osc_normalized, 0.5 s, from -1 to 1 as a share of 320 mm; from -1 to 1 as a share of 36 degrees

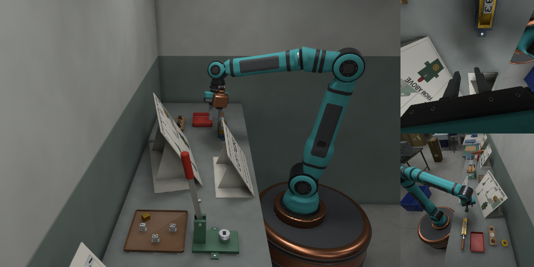R 498 -93 143, 8 26 -96, -98 -13 -11, 33. Base. Camera 599 1356 795, -2 -89 -45, -100 3 -1

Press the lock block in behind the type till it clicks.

[0.149, 0.380, 0.145, -0.280, -0.374, 0.262, 0.40, 0.000, 0.000, 0.000]
